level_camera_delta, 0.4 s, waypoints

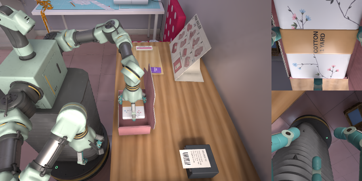R -184 669 275, -1 100 0, -91 0 -41, 64, tips 0 -40 147, 34 20 147, -35 20 146. L -8 694 504, 0 100 0, 83 0 56, 122, tips 0 74 147, 59 -31 148, -59 -31 148. Base. Camera 1586, 1 75 66, 100 -1 0

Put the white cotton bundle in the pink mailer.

R500500500500500500501t500500500i501500500m500500500 L503553501500500500485t502481503i482517501m510512501 B500500500
